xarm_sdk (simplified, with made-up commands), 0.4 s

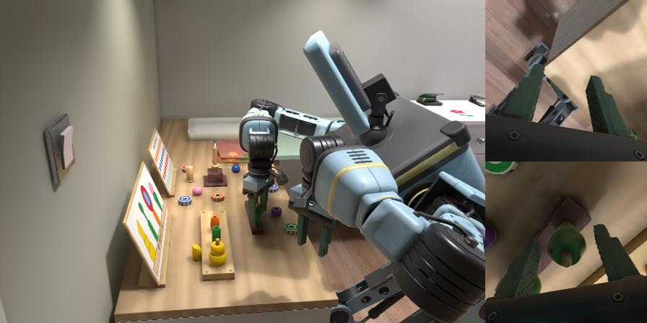R 425 -115 68, 0 0 -100, 60 80 0, 56. L 358 212 172, 0 1 -100, 62 -79 0, 44. Base. Camera 589 878 647, -10 -92 -39, -99 10 2
right.set_servo_cartesian([425.5, -114.6, 67.5, 179.8, -0.2, 143.0])
right.set_gripper_position(431)
left.set_servo_cartesian([358.3, 212.4, 172.4, -179.8, -0.2, 38.0])
left.set_gripper_position(342)
base.move(0.0, 0.0, 0.0)

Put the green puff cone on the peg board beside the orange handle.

right.set_servo_cartesian([425.5, -114.5, 66.5, 180.3, 0.0, 143.0])
right.set_gripper_position(176)
base.move(0.1, 0.0, 0.0)
